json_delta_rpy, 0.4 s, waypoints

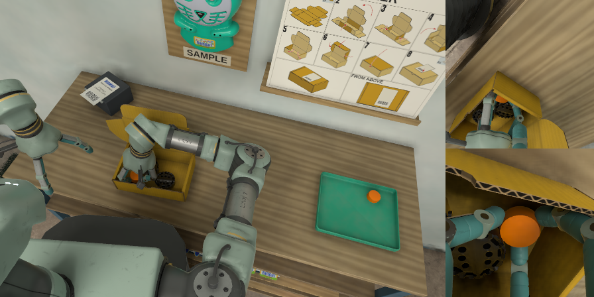R 422 50 24, -4 27 -96, 28 93 25, 32, tips 0 -24 146, 21 12 146, -22 12 146. L 368 215 175, 0 0 -100, 44 90 0, 142, tips 0 81 147, 70 -40 147, -70 -40 147. Base. Camera -11 -214 884, 54 0 -84, 6 -100 4

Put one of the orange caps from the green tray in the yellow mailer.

{"right": {"position": {"x": 0.0, "y": 0.2, "z": 0.1}, "grip": 0.27, "thumb": {"thumb_x": 0.0, "thumb_y": -3.9, "thumb_z": 0.1}, "index": {"index_x": 2.9, "index_y": 2.3, "index_z": 0.4}, "middle": {"middle_x": -2.8, "middle_y": 2.3, "middle_z": 0.2}}, "left": {"position": {"x": 0.1, "y": -0.1, "z": 0.0}, "rotation": {"roll": 0.1, "pitch": 0.0, "yaw": 0.0}, "grip": 0.79, "thumb": {"thumb_x": 0.0, "thumb_y": -15.4, "thumb_z": 0.1}, "index": {"index_x": -16.8, "index_y": 9.6, "index_z": 0.3}, "middle": {"middle_x": 17.0, "middle_y": 9.7, "middle_z": 0.3}}}
